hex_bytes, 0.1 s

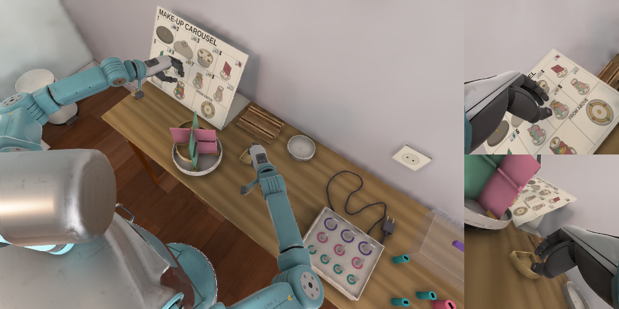R 85 867 457, -6 91 42, -14 -42 90, 18, tips 15 30 124, 24 63 126, 6 63 126. L -196 710 708, 41 86 30, -70 50 -51, 15, tips 15 -32 125, 24 -62 125, 7 -61 125. Base. Camera 923, 1 88 47, 100 -1 0

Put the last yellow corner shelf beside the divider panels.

8027CF875800800800CFA800800800800800800800800800800800800800800800D90800800800800800800800800800800800800
